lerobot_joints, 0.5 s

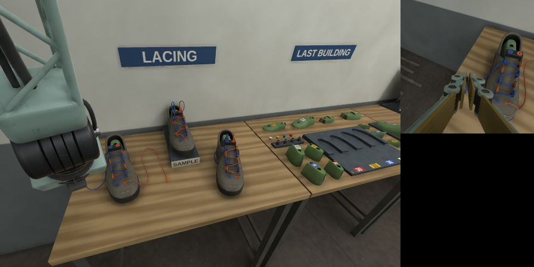R joints -30 35 124 7 -21 4, 767 407 165, 60 29 -75, 34 -94 -9, 5. Torso joints 162. Camera 305 176 585, 79 -25 -56, -28 -96 3
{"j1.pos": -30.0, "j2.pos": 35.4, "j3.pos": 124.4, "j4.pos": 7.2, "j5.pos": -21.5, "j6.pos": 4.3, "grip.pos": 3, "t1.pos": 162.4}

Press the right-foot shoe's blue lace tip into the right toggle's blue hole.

{"j1.pos": -30.3, "j2.pos": 43.6, "j3.pos": 129.9, "j4.pos": 15.3, "j5.pos": -63.5, "j6.pos": 1.2, "grip.pos": 0, "t1.pos": 162.3}
